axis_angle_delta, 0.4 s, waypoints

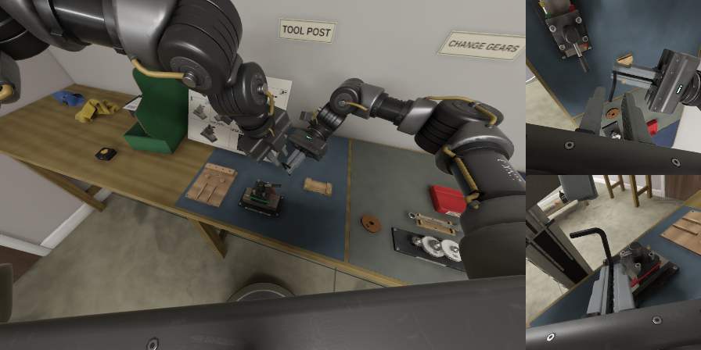R 467 -109 156, -59 69 -42, 79 61 -10, 4. L 438 -71 239, 18 -39 -90, 59 -69 42, 22. Base. Head -4 51. Camera 126 -6 559, 62 -5 -78, -8 -100 0

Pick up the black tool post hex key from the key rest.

right position: 0.0 0.0 0.0; rotation: 0.22 -0.75 0.62 0.1; gripper: 0.0
left position: 0.9 -1.8 -4.0; rotation: 0.10 -0.99 -0.06 0.4
base: 0.0 0.0 0.0
